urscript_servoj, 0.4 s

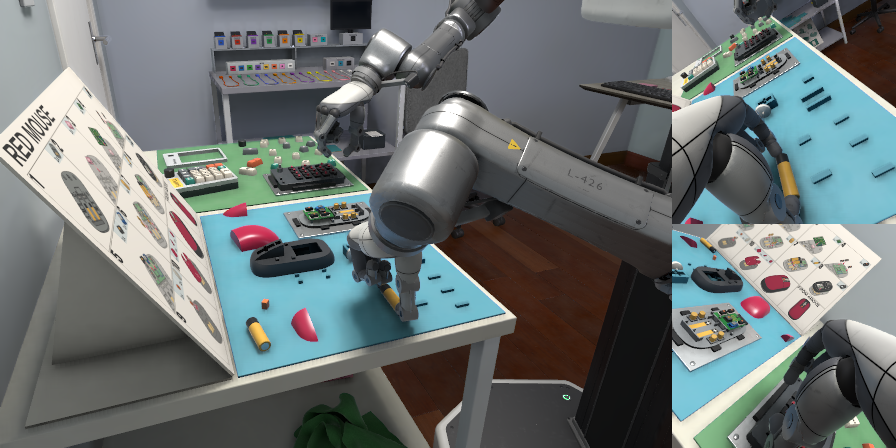R joints 17 60 -57 122 17 -35 38, 503 -204 67, 13 12 -98, 75 64 18, 21, tips 15 25 122, 17 77 124, 7 47 81, -11 43 72. L joints -2 22 -10 118 55 -87 -42, 429 206 9, -10 -8 -99, -37 93 -3, 28, tips 15 -20 122, 16 -81 123, 7 -47 72, -10 -44 64. Torso joints 846. Base. Camera 495 720 363, 1 -90 -44, -100 -1 0
servoj([0.2919, 1.0556, -1.0027, 2.1326, 0.2944, -0.6039, 0.6664]) # right
rq_move(204) # right
set_thumb([0.015, 0.025, 0.122]) # right
set_index([0.017, 0.077, 0.124]) # right
set_middle([0.007, 0.047, 0.081]) # right
set_ring([-0.011, 0.043, 0.072]) # right
servoj([-0.0374, 0.3758, -0.1794, 2.0585, 0.9550, -1.5169, -0.7266]) # left
rq_move(187) # left
set_thumb([0.015, -0.020, 0.122]) # left
set_index([0.016, -0.081, 0.123]) # left
set_middle([0.007, -0.047, 0.072]) # left
set_ring([-0.010, -0.044, 0.064]) # left
set_torso([0.846])
set_base([0.000, 0.000, 0.0000])

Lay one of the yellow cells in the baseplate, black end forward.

servoj([0.2917, 1.0558, -1.0027, 2.1319, 0.2947, -0.6027, 0.6661]) # right
rq_move(205) # right
set_thumb([0.016, 0.025, 0.122]) # right
set_ring([-0.012, 0.043, 0.071]) # right
servoj([0.0118, 0.6394, -0.3980, 2.0726, 1.0631, -1.2473, -0.5723]) # left
rq_move(223) # left
set_thumb([0.015, -0.025, 0.121]) # left
set_index([0.017, -0.077, 0.122]) # left
set_middle([0.007, -0.048, 0.070]) # left
set_ring([-0.011, -0.045, 0.062]) # left
